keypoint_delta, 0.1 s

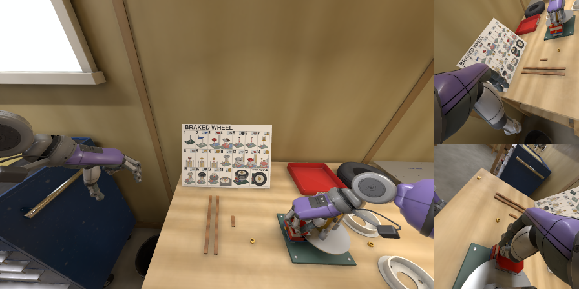R 255 459 234, 0 100 -1, -97 0 24, 1, tips 15 40 123, 24 51 124, 6 61 125, -10 41 58. L -263 305 268, 0 100 0, -72 0 -69, 75, tips 15 -2 125, 24 -92 126, 7 -92 126, -10 -40 66. Base. Head 1 33. Camera 1372, 0 54 84, 100 0 0

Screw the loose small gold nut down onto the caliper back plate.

R500500503493500497507500506t500510497i499497499m500493497r500500499 L500500501503500503497501497i500500500m500500500r500500499 B500500500 E501499
